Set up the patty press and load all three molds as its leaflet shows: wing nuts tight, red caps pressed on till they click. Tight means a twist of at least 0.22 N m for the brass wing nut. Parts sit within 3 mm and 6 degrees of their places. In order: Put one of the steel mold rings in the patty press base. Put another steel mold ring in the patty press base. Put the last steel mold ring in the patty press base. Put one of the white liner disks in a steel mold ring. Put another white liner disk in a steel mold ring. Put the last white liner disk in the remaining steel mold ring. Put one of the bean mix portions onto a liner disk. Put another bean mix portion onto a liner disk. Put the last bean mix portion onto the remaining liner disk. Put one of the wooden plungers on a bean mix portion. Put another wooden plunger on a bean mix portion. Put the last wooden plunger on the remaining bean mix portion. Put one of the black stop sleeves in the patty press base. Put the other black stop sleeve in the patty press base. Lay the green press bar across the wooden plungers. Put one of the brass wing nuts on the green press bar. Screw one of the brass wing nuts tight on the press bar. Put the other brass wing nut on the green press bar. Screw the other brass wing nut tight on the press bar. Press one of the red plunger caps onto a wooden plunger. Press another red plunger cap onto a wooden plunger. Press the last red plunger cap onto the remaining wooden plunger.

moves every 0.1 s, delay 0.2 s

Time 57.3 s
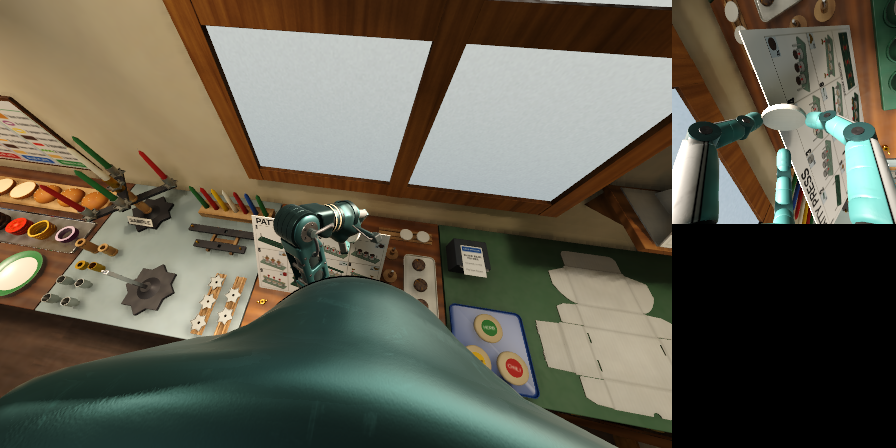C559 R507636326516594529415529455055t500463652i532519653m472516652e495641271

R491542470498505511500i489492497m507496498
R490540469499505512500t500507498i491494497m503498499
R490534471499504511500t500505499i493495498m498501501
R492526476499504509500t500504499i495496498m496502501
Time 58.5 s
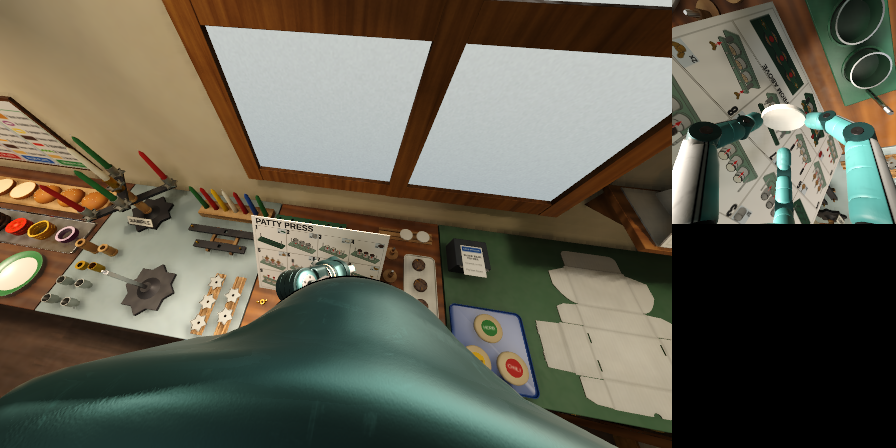C559 R497663303498596526406507466052t500463652i531518652m475515651e511644234

Rt500504499i496496499m497502501 B485500500
Rt500503499i497497499m496502501 B489500501
Ri498497499m496502501
Rt500502500i498498500
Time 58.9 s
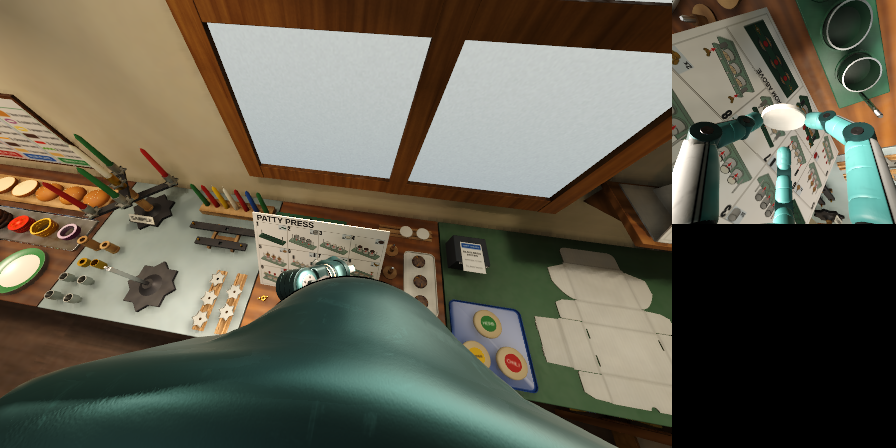C559 R497663303498596526406507466052t500463653i531518653m475515651e511644235

Ri497497499
Rt500504499i495496499m501499500
Ri495496499
Rt500504499i496497499m501500500
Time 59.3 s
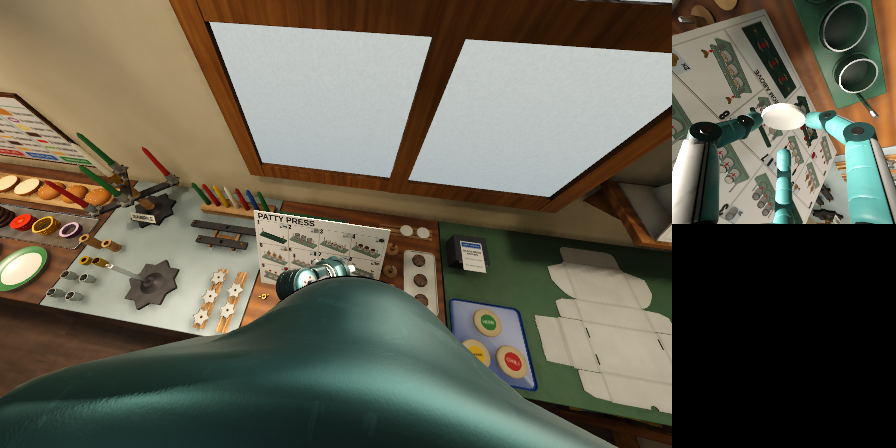C559 R497663303498597526406507466055t500463653i532518653m472516652e511643233

Rt500503499i497497499m499501500
Ri498497499
Rt500502499i498498499
Rt500503499i497497499
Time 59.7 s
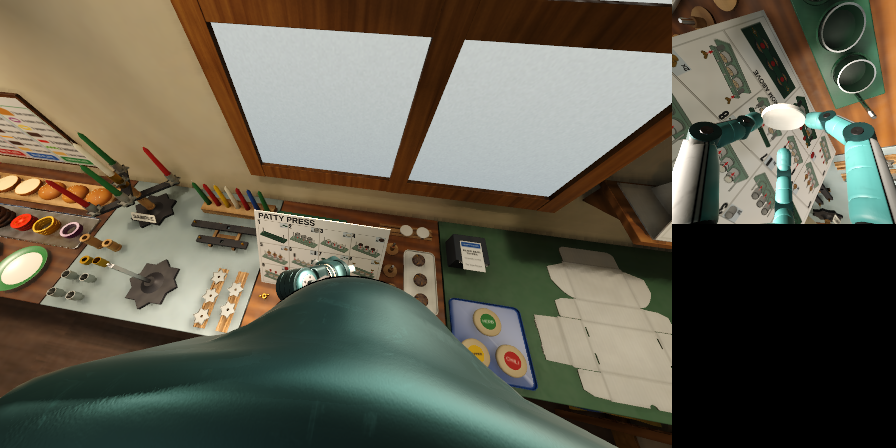C559 R498663304498596526406507466054t500463653i532518653m472516652e511644235

R497505494501501502500t500506499i493495498m503498499
R492511487502503505500t500509498i490493497m507496498
R488518479503505508500t500509498i489492497m508496498
R485524474503506510500t500507498i491494497m503498499
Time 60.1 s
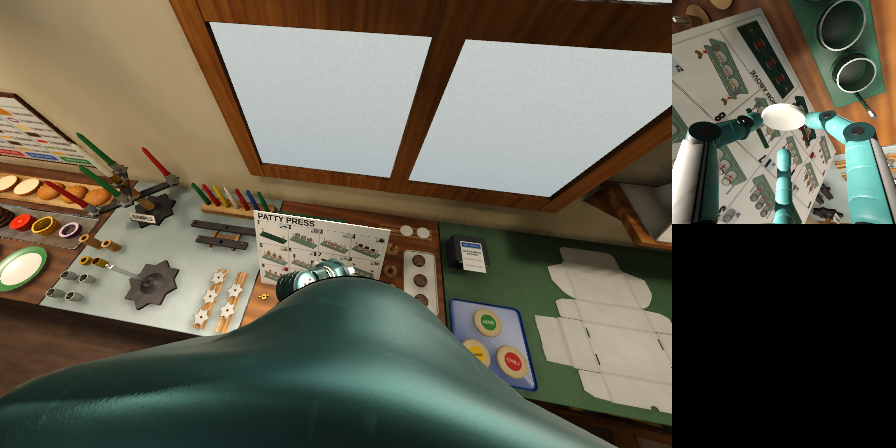C559 R496666301495596528405505468052t500464652i531518652m475515651e514643231

R485525472504507512500t500498501i503501501m493504502
R487524471504507513500t500494502i508505503m491505503
R490523473504507513500i507504502
R492521477504506513500
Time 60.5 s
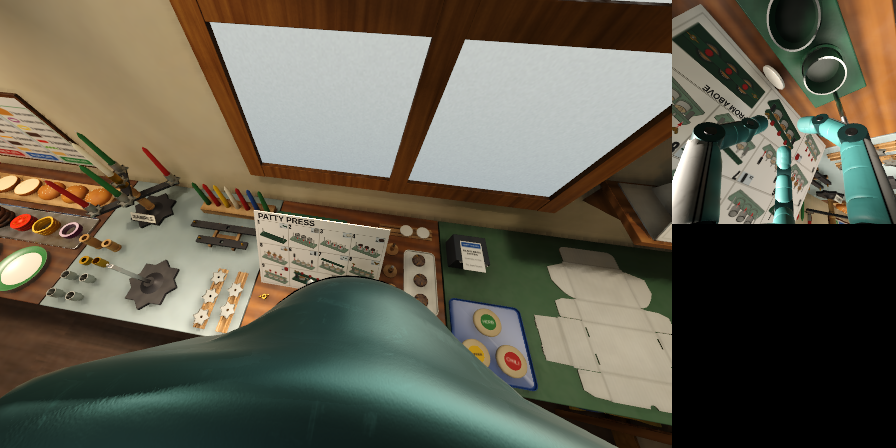C559 R489676289483592535403491478048t500467652i527516652m473516652e531637224

R495517482503505512500t500499500
R497512488502504509500
R498507493501502505500
hold
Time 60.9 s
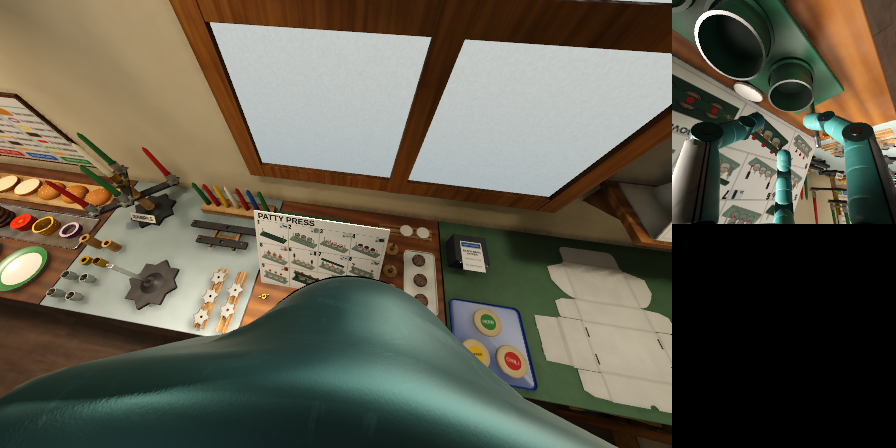C559 R486684281471586542404476484054t500465652i530517652m470517653e547631229

hold
hold
hold
hold
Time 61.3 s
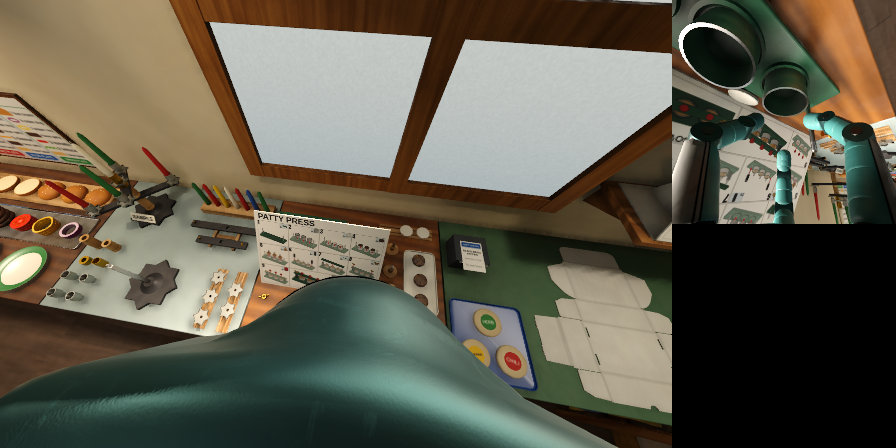C559 R486684281470586542405474485054t500465652i530518652m470517653e548630230

hold
Rt500496500i504502500m496502500
Rt500491500i508505500m491505500
Rt500490500i509505500m491505500
hold
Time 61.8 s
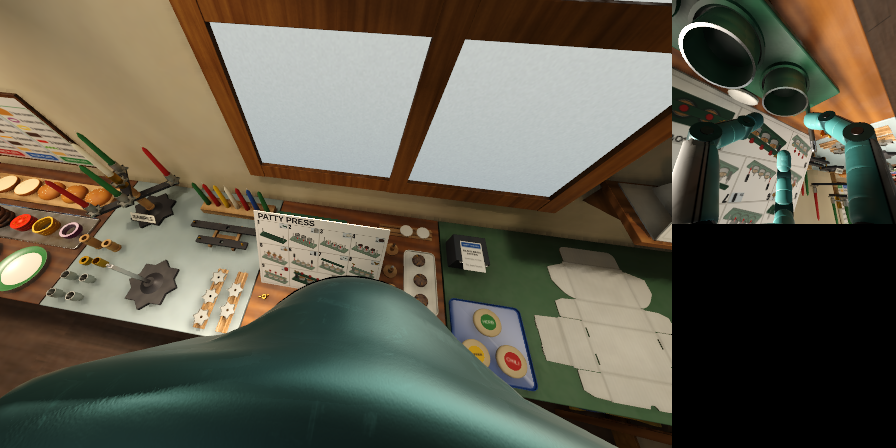C559 R486684281470586542405474485058t500462652i532519652m468518653e548630230

hold
hold
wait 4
R498488504499499500500t500504500i497498500m503498500
R493475510498497500500t500503500i496498500m504497500
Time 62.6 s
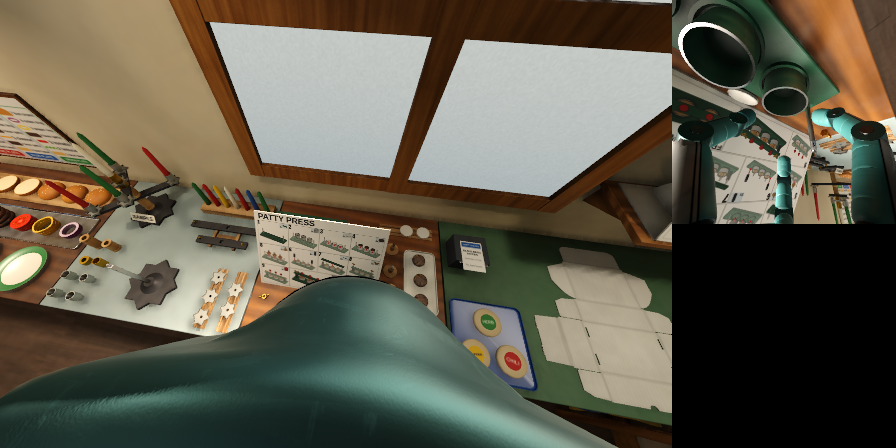C559 R486684281470586542405474485075t500454652i540523652m461523653e548630230

R485471519497495499500t500502500i499499500m502499500
R479475529496492498500t500503500i497498500m503498500
R475488538494489497500t500501500i499500500m500500499
R475502542492487496500
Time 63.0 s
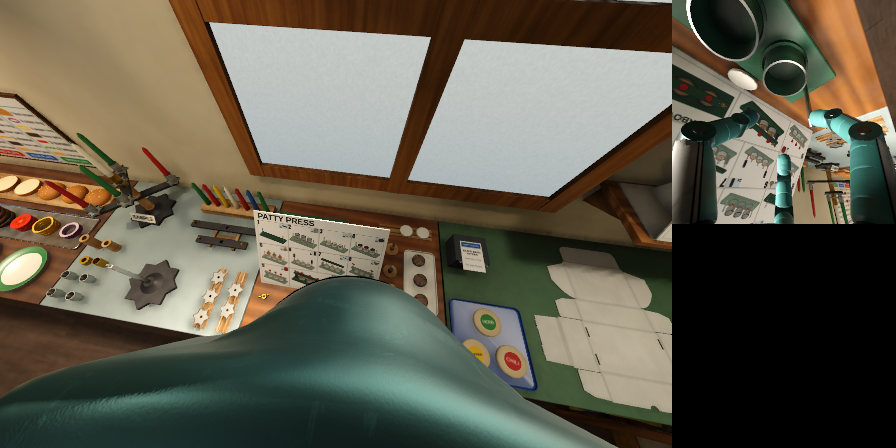C559 R481674287468587537405474480069t500457652i537521652m463521653e531637225

R480508538492486495500m499501500
R488509529491486494500
R500507515490486494500
R511506502490487494500
